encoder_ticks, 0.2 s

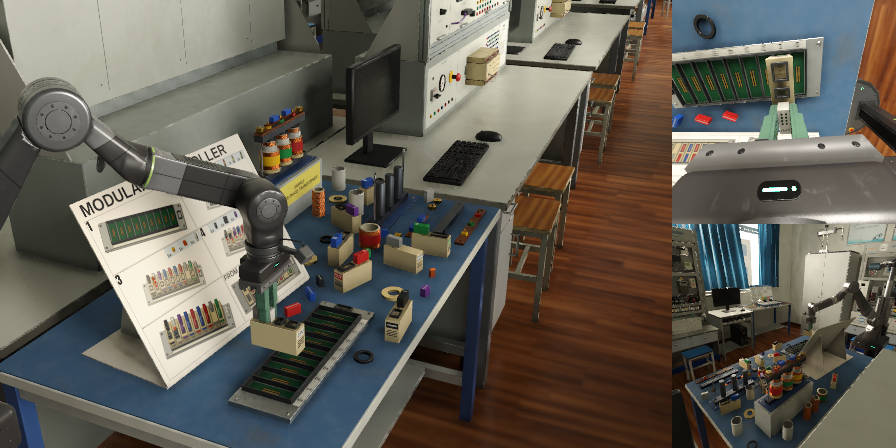R joints 39 52 61 0 67 51, 501 -440 164, 0 0 -100, -100 0 0, 15. Torso joints 488. Base. Camera -527 -1071 886, 82 39 -41, 42 -91 -1
2491,2635,2747,2049,2810,2628,15,488,0,0,2048

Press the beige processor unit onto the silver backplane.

2489,2651,2758,2049,2781,2630,0,488,0,0,2048
